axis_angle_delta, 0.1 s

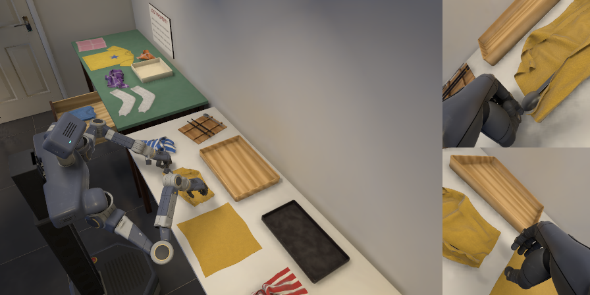R 527 -181 933, 9 2 -100, 98 18 9, 31, tips 15 24 124, 21 70 125, 4 69 125, -12 70 122, -27 72 109. L 501 173 817, 8 -2 -100, -98 17 -8, 0, tips 21 -44 80, 18 -45 124, 6 -43 75, -10 -40 66, -22 -39 60. Base. Camera 109 -1141 2159, 38 65 -66, 86 -50 0

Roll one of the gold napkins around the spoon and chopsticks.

right position: 0.0 0.0 0.0; rotation: -0.36 -0.75 0.56 0.1; gripper: 3.1; thumb: 0.0 0.0 0.0; index: 0.0 0.0 0.0; middle: 0.0 0.0 0.0; ring: 0.0 0.0 0.0; little: 0.0 0.0 0.0
left position: 0.3 0.2 -0.1; thumb: 0.0 0.0 0.0; index: 0.0 -0.3 0.1; middle: 0.0 0.0 0.0; ring: 0.0 0.0 0.0; little: 0.0 0.0 0.0
base: 0.0 0.0 0.0
